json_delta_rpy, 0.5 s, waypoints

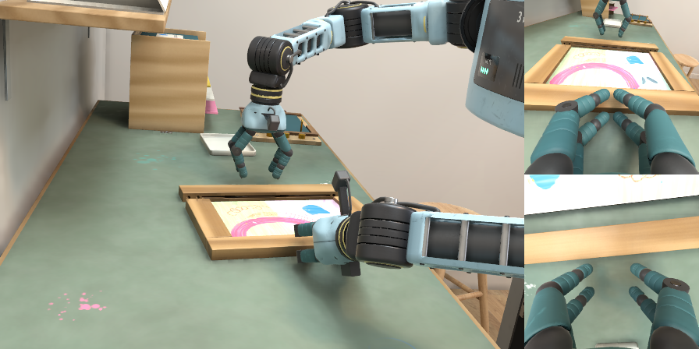R 462 -214 40, 0 0 -100, 100 8 0, 49, tips 19 -33 131, 19 33 131, -19 33 131, -19 -33 131. L 410 92 28, 11 -89 -45, -98 -16 7, 4, tips 19 10 131, 19 -10 131, -19 -11 131, -19 10 131. Base. Camera 641 898 396, -16 -94 -31, -99 13 10

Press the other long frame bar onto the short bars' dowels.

{"right": {"position": {"x": 0.4, "y": -3.0, "z": -20.4}, "rotation": {"roll": -0.1, "pitch": 0.2, "yaw": 4.9}, "thumb": {"thumb_x": 0.0, "thumb_y": 0.1, "thumb_z": 0.0}, "index": {"index_x": 0.0, "index_y": 0.9, "index_z": 0.0}, "middle": {"middle_x": 0.0, "middle_y": 0.3, "middle_z": 0.0}, "ring": {"ring_x": 0.0, "ring_y": -0.3, "ring_z": 0.0}}, "left": {"position": {"x": 0.1, "y": 0.3, "z": -2.3}, "rotation": {"roll": 0.1, "pitch": 0.2, "yaw": 0.0}, "thumb": {"thumb_x": 0.0, "thumb_y": -0.4, "thumb_z": -0.6}, "index": {"index_x": 0.0, "index_y": 0.2, "index_z": -0.4}, "middle": {"middle_x": 0.0, "middle_y": -5.7, "middle_z": 1.7}, "ring": {"ring_x": 0.0, "ring_y": 0.2, "ring_z": 0.6}}, "base": {"forward": 0.0, "left": -0.1, "turn_left": 0.0}}
